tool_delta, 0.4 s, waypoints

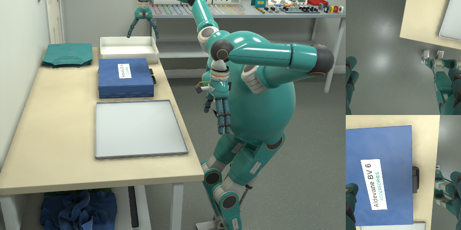R -134 596 2028, -1 100 -1, 99 1 16, 126, tips 0 -76 146, 12 74 146, -12 74 147. L 163 615 1156, -1 100 0, -31 0 95, 126, tips 0 75 145, 12 -74 147, -12 -74 147. Base. Camera 827, 2 46 89, 100 -4 0

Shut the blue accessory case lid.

done
